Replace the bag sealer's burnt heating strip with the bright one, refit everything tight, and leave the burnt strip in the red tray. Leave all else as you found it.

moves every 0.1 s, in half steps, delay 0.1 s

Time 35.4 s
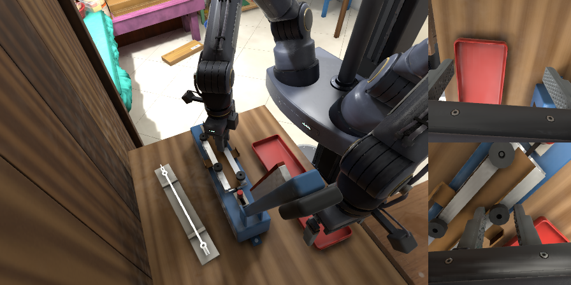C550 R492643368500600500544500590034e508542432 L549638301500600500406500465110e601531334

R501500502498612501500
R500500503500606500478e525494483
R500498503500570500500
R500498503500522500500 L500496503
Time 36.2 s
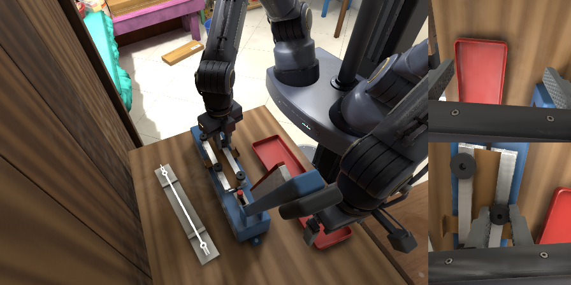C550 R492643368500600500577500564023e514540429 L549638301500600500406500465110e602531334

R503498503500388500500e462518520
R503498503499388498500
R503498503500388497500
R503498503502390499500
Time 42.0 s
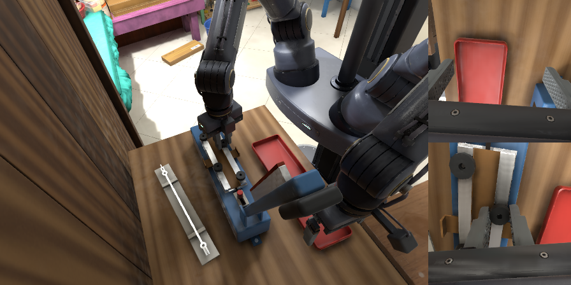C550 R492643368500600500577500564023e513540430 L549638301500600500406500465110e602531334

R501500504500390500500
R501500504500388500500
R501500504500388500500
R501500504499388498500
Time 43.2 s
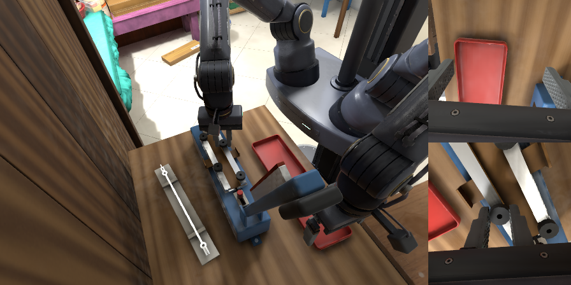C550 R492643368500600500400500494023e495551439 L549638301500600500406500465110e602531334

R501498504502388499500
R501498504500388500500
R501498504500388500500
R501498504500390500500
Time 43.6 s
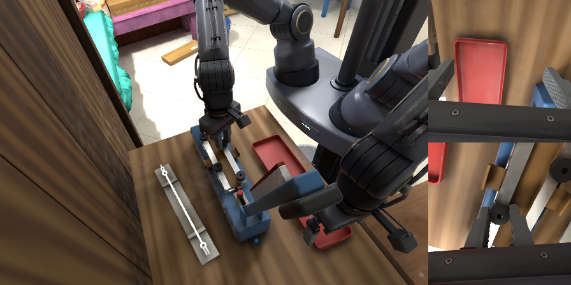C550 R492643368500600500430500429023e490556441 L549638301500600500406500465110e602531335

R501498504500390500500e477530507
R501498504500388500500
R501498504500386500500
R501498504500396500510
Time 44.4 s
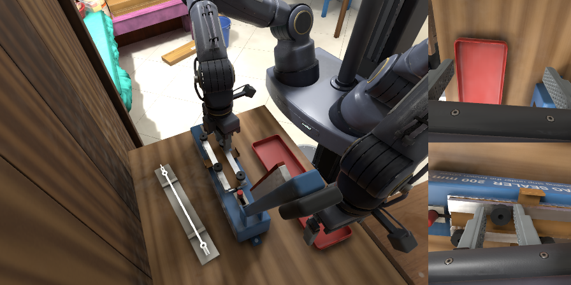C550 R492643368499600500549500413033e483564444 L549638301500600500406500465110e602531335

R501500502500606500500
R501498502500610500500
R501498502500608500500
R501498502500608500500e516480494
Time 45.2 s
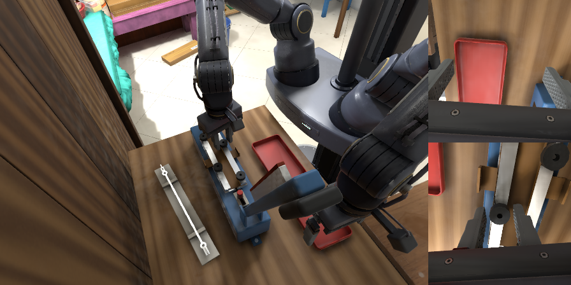C550 R492643368500600500412500452033e491555441 L549638301500600500406500465110e602531334

R501500502500608500500
R501500502500606500500
R501498502500608500500
R503498503500608500500
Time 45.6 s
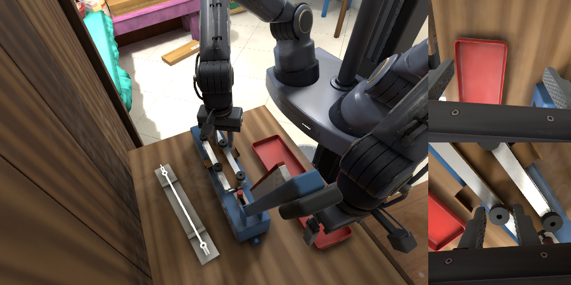C550 R492643368500600500405500531033e495550439 L549638301500600500406500465110e602531334

R500498503500610500500
R500498503500608500500e522484489
R501498502500608500500
R503498503500608500500
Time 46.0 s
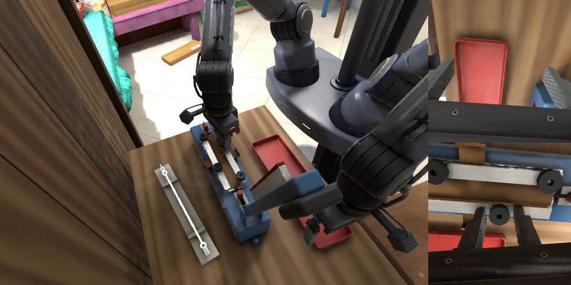C550 R492643368500600500449500586033e501546436 L549638301500600500406500465110e602531334

R501498502500606500500
R500498503500610500500e525488486
R500498503500608500500
R500500503500608500500
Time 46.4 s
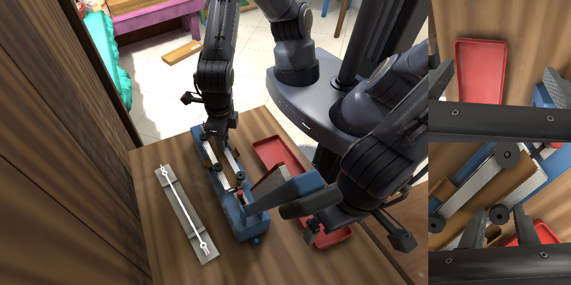C550 R492643368501600500528500596033e507542433 L549638301500600500406500465110e602531334

R503500503501610502500
R503498503501610502500e528490483
R501498502498610501500
R500500503498602501479
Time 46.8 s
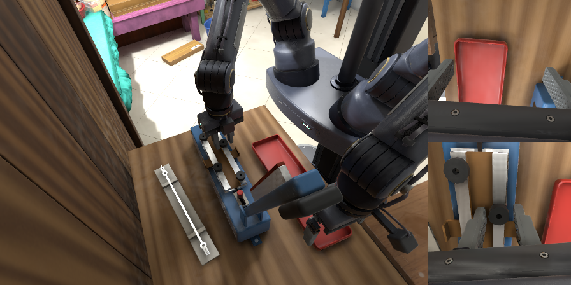C550 R492643368500600500593500536033e514540429 L549638301500600500406500465110e602531334

R500498503500566500500
R501498502500528500500
hold
hold
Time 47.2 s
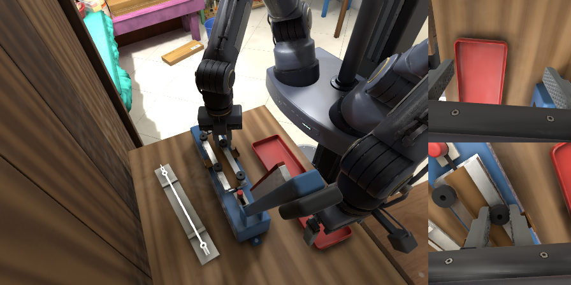C550 R492643368500600500600500495023e518539427 L549638301500600500406500465110e602531334

hold
R501498502500500500500
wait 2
R501498502500454500500
R501498502500410500500
R503498503500394500500
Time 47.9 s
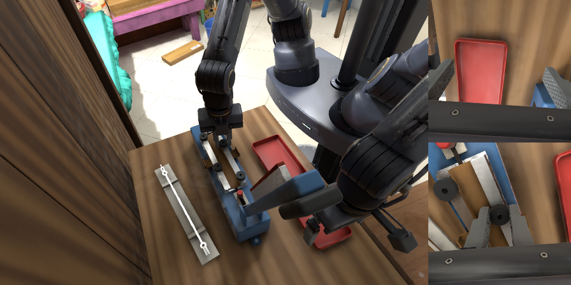C550 R492643368500600500600500508023e517539427 L549638301500600500406500465110e602531334

R503498503499394498500e463512522
R503498503499394498500
R503498503499394498500
R503498503500394500500
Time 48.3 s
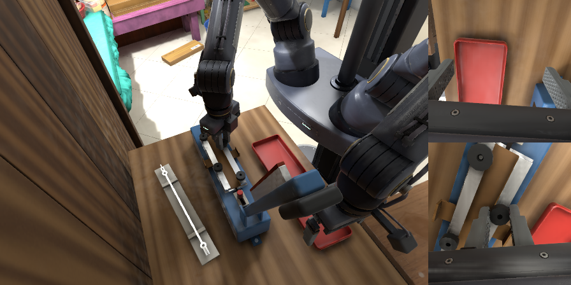C550 R492643368500600500555500584023e510541431 L549638301500600500406500465110e602531334

R503498503500394500500
R503498503499392498500
R503498503500392497500e465520518
R503498503502392499500
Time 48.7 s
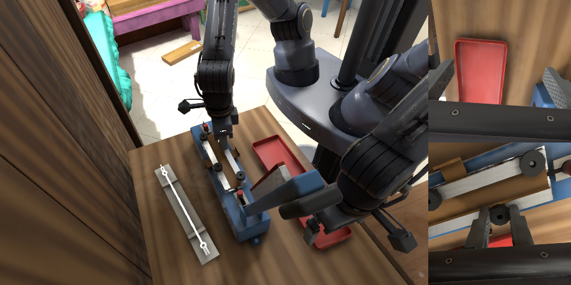C550 R492643368500600500489500599023e505544434 L549638301500600500406500465110e602531334

R503498503500392500500
R501498504499392498500
R501496504502392499500
R501496504502392499500e471526512
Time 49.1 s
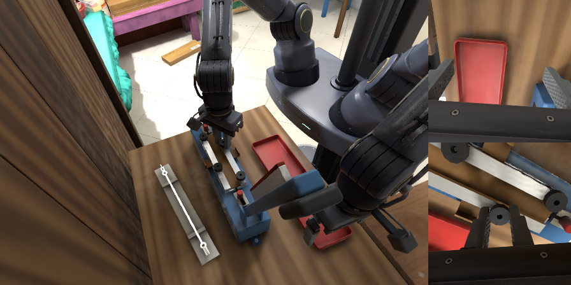C550 R492643368500600500415500552023e499547437 L549638301500600500406500465110e602531334

R501496504500392500500
R501496504500392500500
R501496504500394500500
R501496504500394500500e474526510
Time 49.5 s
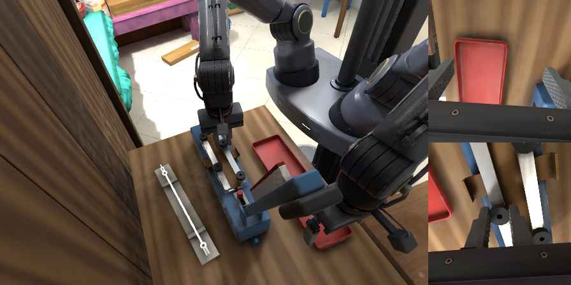C550 R492642368500600500404500473023e493552440 L549638301500600500406500465110e602532335

R501496504502392499500
R501496504500392500500
R501496504500392500500
R500498503502394499500
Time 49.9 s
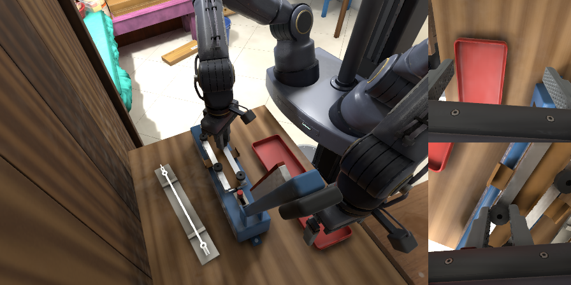C550 R492642368499600500444500417023e488557442 L549638301500600500406500465110e602531335

R500500503502394499500e478530506
R501500502500392500500
R501498504500394500500
R500498503500392500500
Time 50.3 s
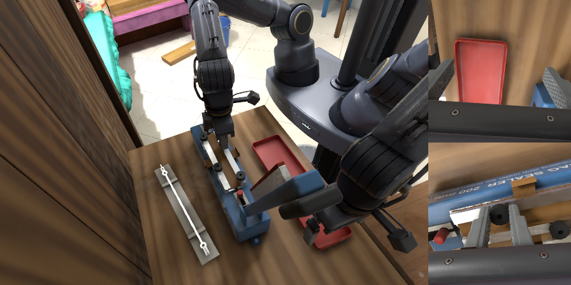C550 R492642368500600500531500405023e484563443 L549638301500600500406500465110e602531334

R501498502500402500500e483528505
R501496502500436500500
hold
hold
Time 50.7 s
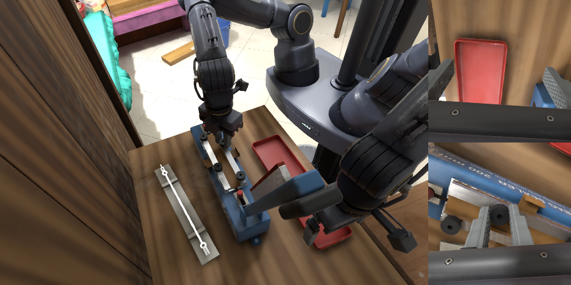C550 R492642368500600500577501436023e482567444 L548638301500600500406500465110e602531334

hold
hold
R501482504499506498500
R505468506500518500500
R513468512498552501500
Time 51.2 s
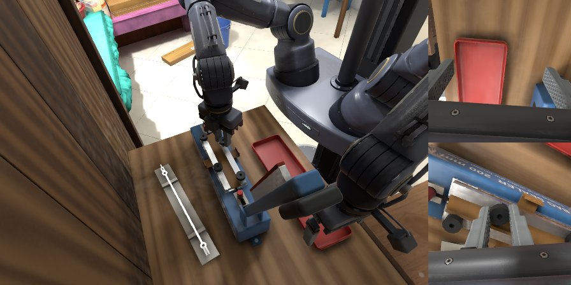C550 R492639368500600500575500434023e482567444 L549638301500600500406500465110e602531334

R523478517498586501500
R525490523500602500500
R530496525500608500500e522464510
R531498526500612500500e523464511
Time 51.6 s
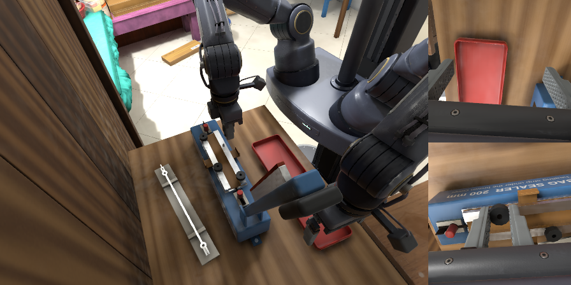C550 R496636371500600500531500405023e486558447 L549638301500600500406500465110e602531334

R531500526500614500500e529462509
R530504525500612500500e529464506
R530510525500614500500
R528516523500614500500
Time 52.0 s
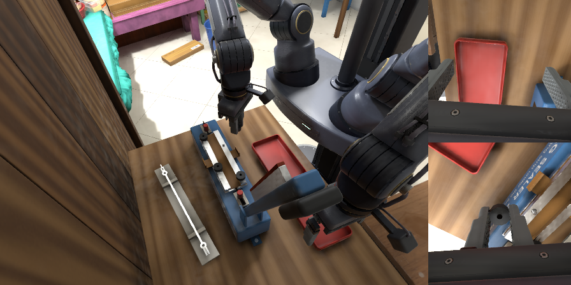C550 R504637377499600500440500420023e492550449 L549638301500600500406500465110e602532334

R523522520500612500500
R516526515500612500500
R513532512500616500500e520486483
R509536508500614500500
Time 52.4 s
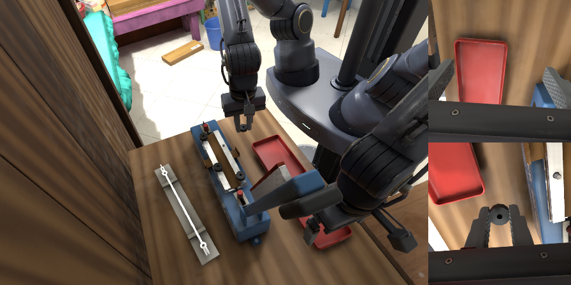C550 R508641380500600501402500481023e499543447 L549638301500600500406500465110e602531334

R504536505498614501500
R503538503498616501500
R501536502500612500500
R501536502500592500500
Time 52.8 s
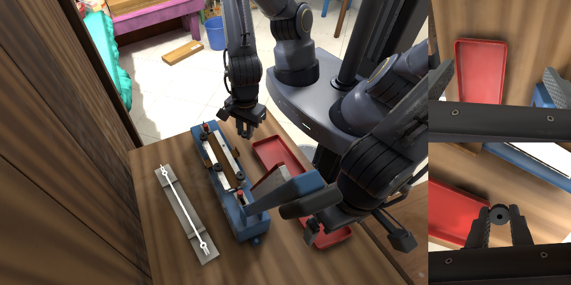C550 R509649381500600500422499562023e504541441 L549638301500600500406500465110e602531334

R500538503498572501500
R500544503498540501500e496516474
R503548503e486524472
R501540502e489520478
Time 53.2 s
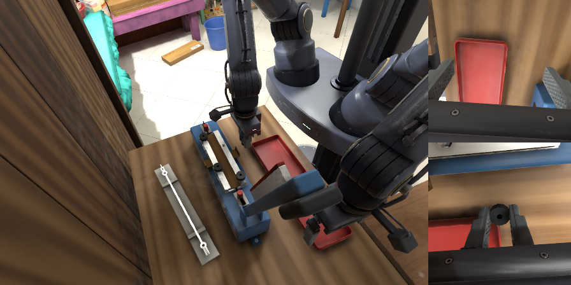C550 R509660381500600501464499593023e506543435 L549638301500600500406500465110e602531334

R501526502499500498514e494514484
R500514503e498508491
Re499502496
hold
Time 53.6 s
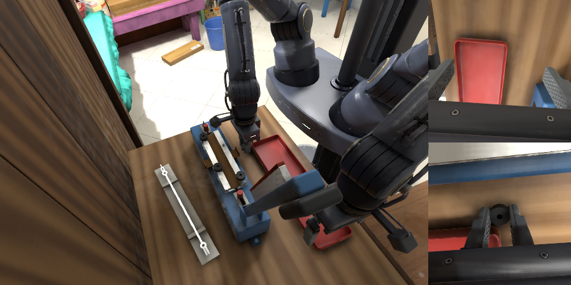C550 R509665381501600500465500594023e504546431 L549638301500600500406500465110e602531334

hold
hold
R503498503
hold
hold
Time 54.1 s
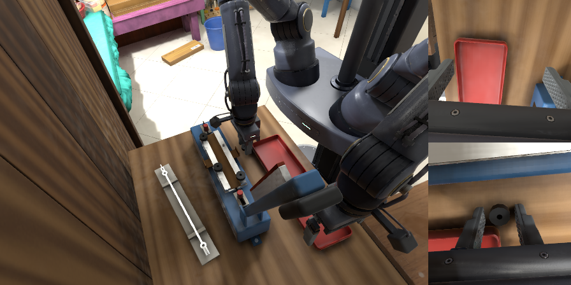C550 R509665381501600500465500594037e504546431 L549638301500600500406500465110e602531334

hold
R500480503
R500458503500502500500
R501434502500510500500
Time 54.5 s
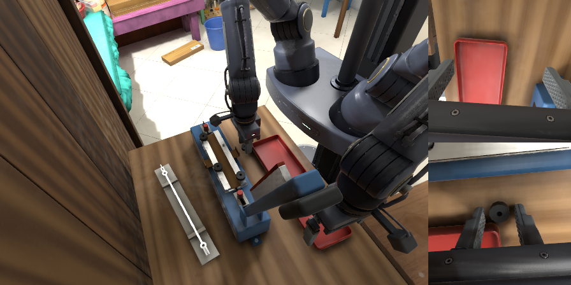C550 R509662381500600500465500594037e505545432 L549638301500600500406500465110e602531334

R500418500500520500500
R496404493500540500500
R490408482501560502500e529472527
R473430457501582502500
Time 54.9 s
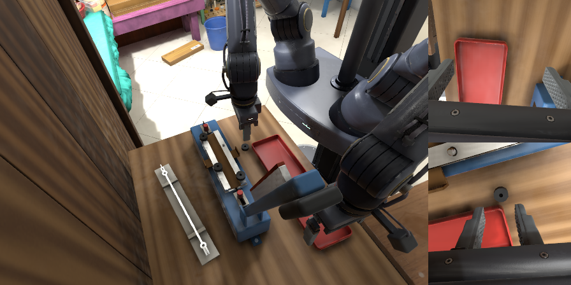C550 R508647380500600500481500598037e510537440 L549638301500600500406500465110e602531334

R457462434500598500500
R450484419500606500500
R450496416500606500500
R449500417498598501500
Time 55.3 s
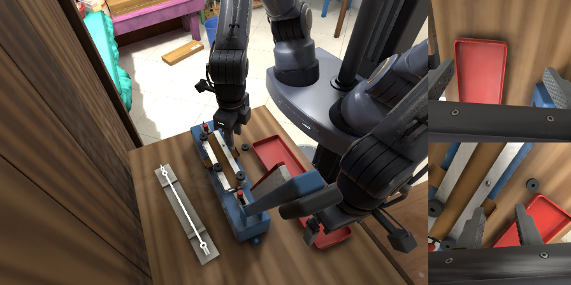C550 R499636365501600501557499582037e514538433 L548638301500600500406500465110e602531334

R451502423498584501500
R463514440498564501500
R474526459498544501500e493540456
R487528482498524501500e489528475
